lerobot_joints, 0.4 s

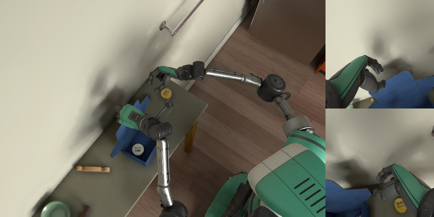R joints 91 41 -64 77 70 -48 72, 738 -130 183, 25 72 -65, 94 -33 -1, 27, tips 15 26 124, 24 68 125, 6 68 126, -10 40 66, -21 39 60. L joints 97 16 -49 77 28 -82 46, 716 69 298, 42 -6 -90, -90 -9 -42, 25, tips 15 -27 124, 23 -67 125, 6 -67 125, -10 -40 66, -22 -40 59. Torso joints 181. Base. Camera 316 347 1456, 24 -30 -92, -82 -57 -3
{"right_j1.pos": 91.0, "right_j2.pos": 40.6, "right_j3.pos": -63.6, "right_j4.pos": 77.1, "right_j5.pos": 69.5, "right_j6.pos": -48.4, "right_j7.pos": 71.9, "right_grip.pos": 28, "right_thumb_x.pos": 15.1, "right_thumb_y.pos": 25.8, "right_thumb_z.pos": 124.2, "right_index_x.pos": 24.0, "right_index_y.pos": 68.0, "right_index_z.pos": 125.0, "right_middle_x.pos": 6.1, "right_middle_y.pos": 67.9, "right_middle_z.pos": 125.6, "right_ring_x.pos": -9.8, "right_ring_y.pos": 40.3, "right_ring_z.pos": 66.2, "right_little_x.pos": -20.9, "right_little_y.pos": 39.3, "right_little_z.pos": 59.8, "left_j1.pos": 97.1, "left_j2.pos": 16.5, "left_j3.pos": -48.8, "left_j4.pos": 76.9, "left_j5.pos": 28.0, "left_j6.pos": -82.4, "left_j7.pos": 46.4, "left_grip.pos": 26, "left_thumb_x.pos": 15.5, "left_thumb_y.pos": -26.8, "left_thumb_z.pos": 123.9, "left_index_x.pos": 23.5, "left_index_y.pos": -66.9, "left_index_z.pos": 124.8, "left_middle_x.pos": 6.1, "left_middle_y.pos": -67.3, "left_middle_z.pos": 124.8, "left_ring_x.pos": -9.9, "left_ring_y.pos": -40.0, "left_ring_z.pos": 66.2, "left_little_x.pos": -21.6, "left_little_y.pos": -39.6, "left_little_z.pos": 59.1, "t1.pos": 180.7, "forward.pos": 0.0, "left.pos": 0.0, "turn_left.pos": 0.0}

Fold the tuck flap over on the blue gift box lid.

{"right_j1.pos": 91.0, "right_j2.pos": 40.6, "right_j3.pos": -63.6, "right_j4.pos": 77.1, "right_j5.pos": 69.5, "right_j6.pos": -48.4, "right_j7.pos": 71.9, "right_grip.pos": 28, "right_thumb_x.pos": 15.2, "right_thumb_y.pos": 25.7, "right_thumb_z.pos": 123.7, "right_index_x.pos": 23.8, "right_index_y.pos": 67.6, "right_index_z.pos": 125.1, "right_middle_x.pos": 6.1, "right_middle_y.pos": 67.4, "right_middle_z.pos": 124.9, "right_ring_x.pos": -9.7, "right_ring_y.pos": 39.7, "right_ring_z.pos": 65.8, "right_little_x.pos": -20.6, "right_little_y.pos": 39.3, "right_little_z.pos": 59.9, "left_j1.pos": 95.0, "left_j2.pos": 17.2, "left_j3.pos": -49.1, "left_j4.pos": 78.3, "left_j5.pos": 27.1, "left_j6.pos": -81.5, "left_j7.pos": 47.1, "left_grip.pos": 24, "left_thumb_x.pos": 15.4, "left_thumb_y.pos": -30.1, "left_thumb_z.pos": 123.9, "left_index_x.pos": 23.4, "left_index_y.pos": -64.4, "left_index_z.pos": 124.9, "left_middle_x.pos": 6.1, "left_middle_y.pos": -64.1, "left_middle_z.pos": 124.9, "left_ring_x.pos": -10.0, "left_ring_y.pos": -40.1, "left_ring_z.pos": 66.7, "left_little_x.pos": -21.4, "left_little_y.pos": -39.6, "left_little_z.pos": 59.1, "t1.pos": 180.6, "forward.pos": -0.1, "left.pos": 0.1, "turn_left.pos": 0.0}
